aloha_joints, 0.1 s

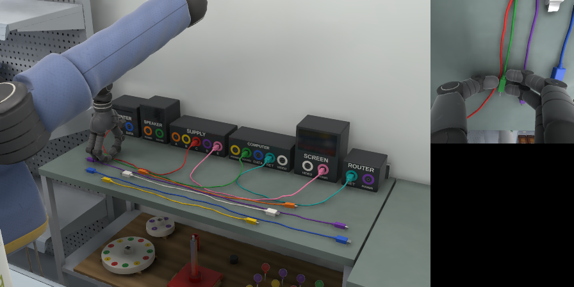R joints 107 0 -116 106 -60 9 6, 612 183 5, 1 1 -100, -99 -15 -1, 10, tips 0 -18 158, 15 15 160, -15 15 160. Torso joints 676. Base. Camera -396 -1181 824, 68 60 -42, 65 -76 -2
[1.862, -0.004, -2.033, 1.842, -1.047, 0.150, 0.104, 0.07, 0.000, -0.018, 0.158, 0.015, 0.015, 0.160, -0.015, 0.015, 0.160, 0.676, 0.000, 0.000, 0.000]

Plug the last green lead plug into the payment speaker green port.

[1.862, -0.005, -2.033, 1.842, -1.048, 0.149, 0.105, 0.02, 0.000, -0.014, 0.158, 0.015, 0.010, 0.160, -0.015, 0.010, 0.160, 0.676, 0.000, 0.000, 0.000]
